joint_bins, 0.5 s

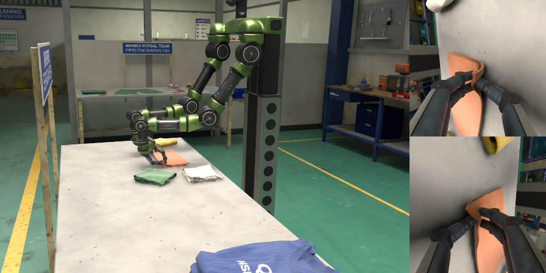R joints -11 26 64 0 -95 -168, 508 -118 823, -71 0 -71, -71 1 71, 0, tips 0 -7 144, 12 10 146, -12 8 146. L joints -12 26 64 1 -95 -168, 507 112 823, -71 0 -71, 71 0 -71, 0, tips 0 3 145, 12 -11 147, -12 -11 146. Torso joints 646. Base. Camera 934 2051 1441, -31 -92 -23, -95 32 1

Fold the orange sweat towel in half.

128 124 137 128 122 128 58 128 104 136 128 147 134 128 148 134 128 125 137 128 123 128 60 128 156 136 128 109 134 128 109 133 128 128 128 128
